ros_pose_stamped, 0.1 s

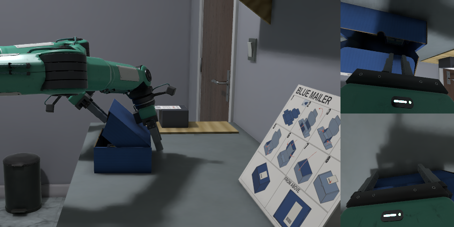R 714 24 916, 33 -2 -94, -5 -100 0, 110. L 547 62 986, 74 -4 -67, 5 100 0, 22. Base. Camera 595 -1290 1255, 11 98 -19, 99 -11 2
right_pose: {position: {x: 0.7135, y: 0.0243, z: 0.9160}, orientation: {x: 0.985, y: -0.025, z: 0.168, w: 0.006}}
right_gripper: {position: 0.1100}
left_pose: {position: {x: 0.5465, y: 0.0617, z: 0.9859}, orientation: {x: 0.023, y: 0.915, z: -0.011, w: 0.404}}
left_gripper: {position: 0.0218}
base: {forward: 0.0000, left: 0.0000, turn_left: 0.000}

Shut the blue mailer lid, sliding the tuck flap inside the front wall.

right_pose: {position: {x: 0.7177, y: 0.0234, z: 0.9028}, orientation: {x: 0.984, y: -0.024, z: 0.175, w: 0.010}}
left_pose: {position: {x: 0.5457, y: 0.0619, z: 0.9740}, orientation: {x: 0.022, y: 0.915, z: -0.010, w: 0.404}}
base: {forward: -0.0001, left: 0.0000, turn_left: 0.000}
